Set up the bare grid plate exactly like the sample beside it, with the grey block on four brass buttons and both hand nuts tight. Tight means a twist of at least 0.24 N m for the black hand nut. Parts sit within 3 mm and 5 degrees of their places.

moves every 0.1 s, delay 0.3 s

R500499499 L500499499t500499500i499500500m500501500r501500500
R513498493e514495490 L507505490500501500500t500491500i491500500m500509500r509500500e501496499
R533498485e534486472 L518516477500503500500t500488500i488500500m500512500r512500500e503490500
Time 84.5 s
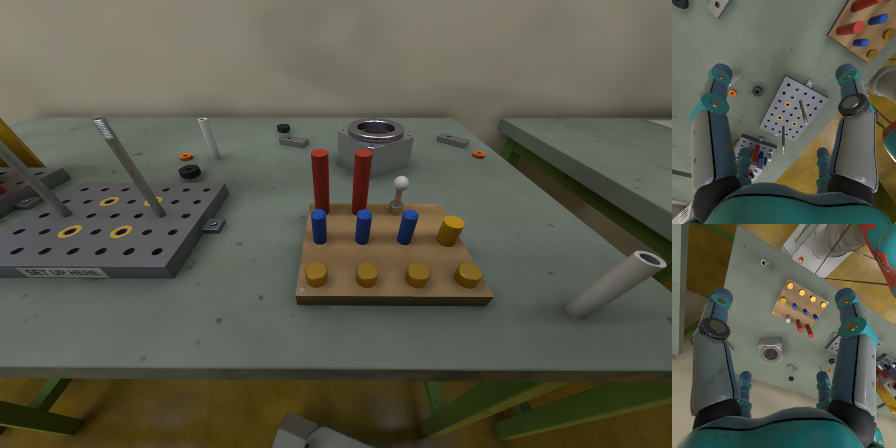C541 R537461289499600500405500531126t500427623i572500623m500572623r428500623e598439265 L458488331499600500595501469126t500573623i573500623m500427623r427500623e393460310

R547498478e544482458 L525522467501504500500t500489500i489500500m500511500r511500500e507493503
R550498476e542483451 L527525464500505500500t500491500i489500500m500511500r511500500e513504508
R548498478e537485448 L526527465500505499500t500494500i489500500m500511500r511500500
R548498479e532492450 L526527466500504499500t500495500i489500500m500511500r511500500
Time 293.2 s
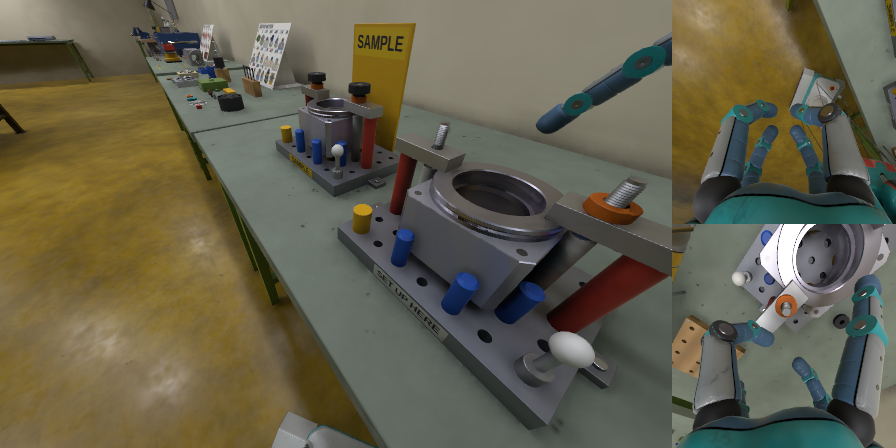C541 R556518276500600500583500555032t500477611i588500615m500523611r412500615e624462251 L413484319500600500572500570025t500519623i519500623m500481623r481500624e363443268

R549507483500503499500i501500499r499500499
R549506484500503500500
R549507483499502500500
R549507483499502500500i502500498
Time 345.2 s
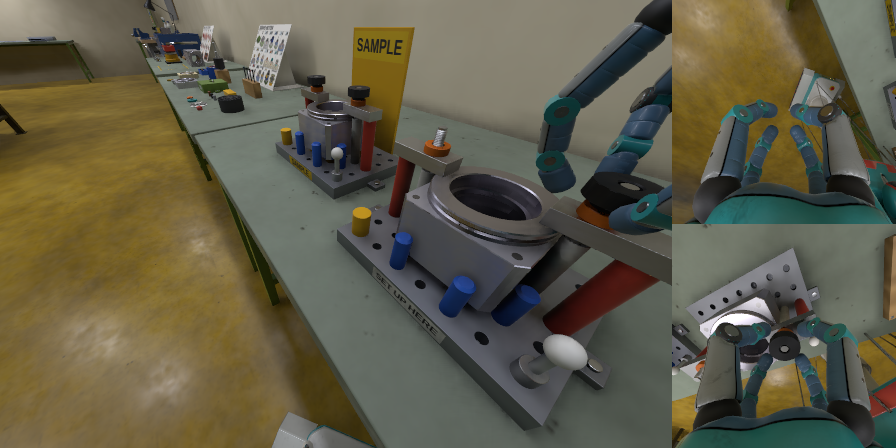C541 R544521279500600500452500412042t500472623i528500623m500528623r472500623e614471261 L413485319500600500572500570025t500519623i519500623m500481623r481500624e363443268

R500499500501442500500
R500499499501442500500
R500498499500446500500
R500498499500466500500
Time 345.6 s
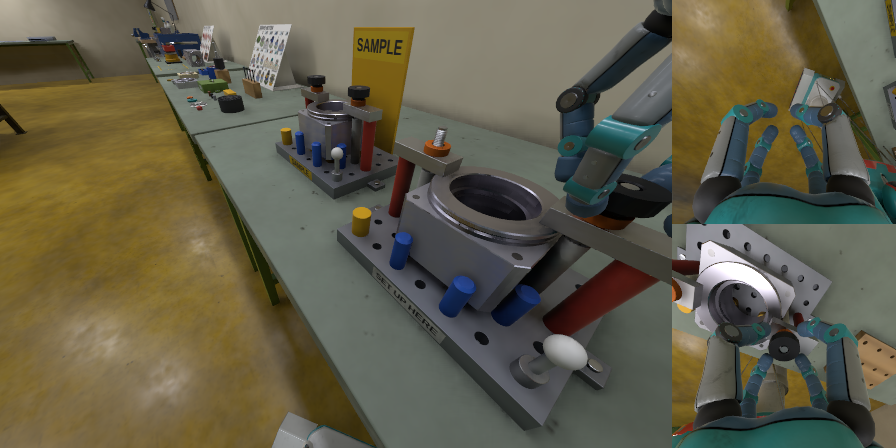C541 R544521279500600500539500408042t500472623i528500623m500528623r472500623e614472261 L413485319500600500572500570025t500519623i519500623m500481623r481500624e363443268

R500498499500488500500
hold
hold
R499498500500501500500t500503500i497500500m500497500r504500500
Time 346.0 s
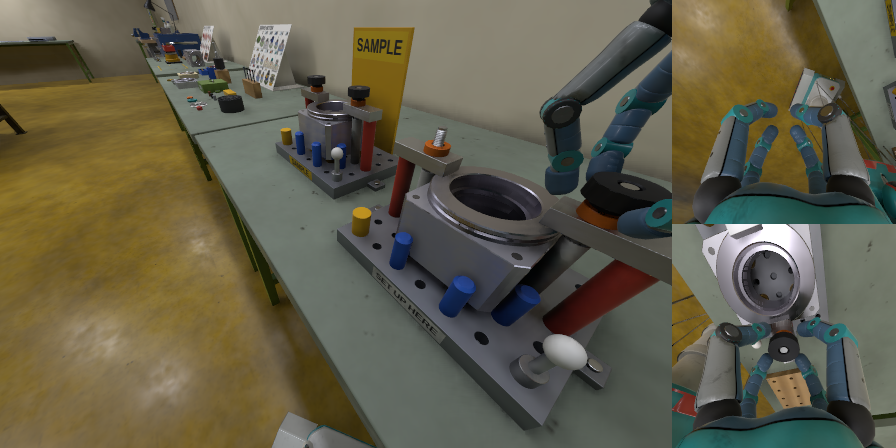C541 R544521279500600500590500457042t500472623i528500623m500528623r472500623e614472261 L413485319500600500572500570025t500519623i519500623m500481623r481500624e363443268

R499498500500502500500t500504501i496500501m500496501r505500500
R500499499500503500500r505500500
R500499499500508500500t500504500i495500500m500496500r505500500
R500499499500527500500t500506500i494500500m500494500r505500500
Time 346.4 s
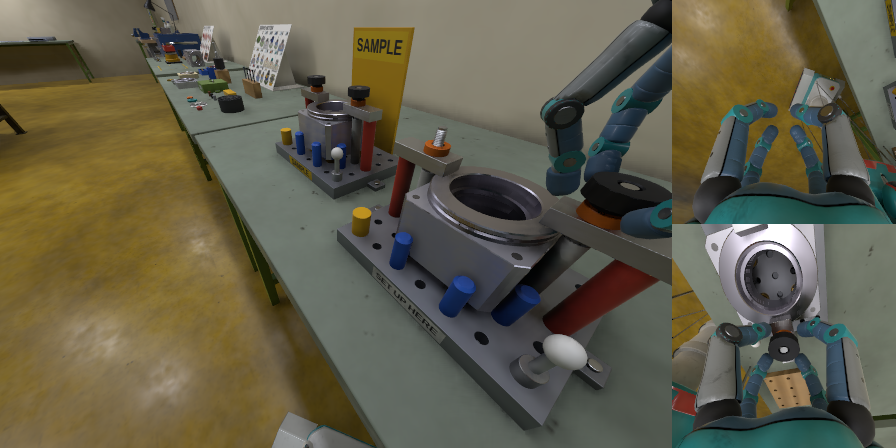C541 R544521279500600500591500458040t500473623i527500623m500527623r473500623e614472261 L413485319500600500572500570025t500519623i519500623m500481623r481500624e363443268

R500498500500547500500t500506500i494500500m500494500r505500500e501496500
R500498500500557500500t500501500i499500500m500499500r502500500
R500498499500559500500t500508496i487500494m500487494r513500494
R500498499500559500500t500516491i476500486m500476486r525500486
